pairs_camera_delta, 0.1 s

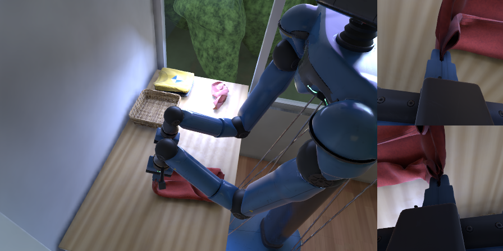R -113 116 1092, -26 67 69, -96 -24 -13, 3. L -129 207 1012, -25 57 79, 96 24 14, 4. Base. Camera 1036, 3 -66 -75

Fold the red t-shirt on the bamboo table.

R: position x=+25 y=-4 z=-7 rotation rx=+0.1 ry=-1.3 rz=+1.2 grip=-3 | L: position x=+27 y=-4 z=-8 rotation rx=+0.1 ry=-1.3 rz=+1.2 grip=-3 | base forward=+0 left=+0 turn_left=+0.0
